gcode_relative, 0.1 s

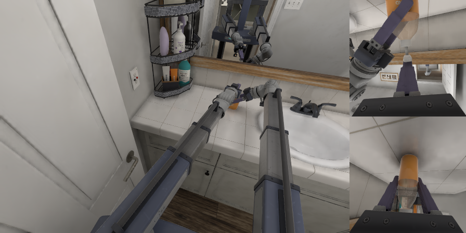R 909 -53 955, 20 68 -71, -96 29 0, 44. L 899 -57 1075, 95 -25 -20, 26 97 0, 0. Camera 39 27 1589, 67 24 -70, 34 -94 0

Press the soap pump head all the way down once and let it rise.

T1 G91 G1 X0.0 Y0.0 Z0.0 A0.0 B0.0 C0.0 S38.4
T2 G91 G1 X-0.1 Y0.0 Z-3.6 A0.5 B1.3 C0.0 S0.7
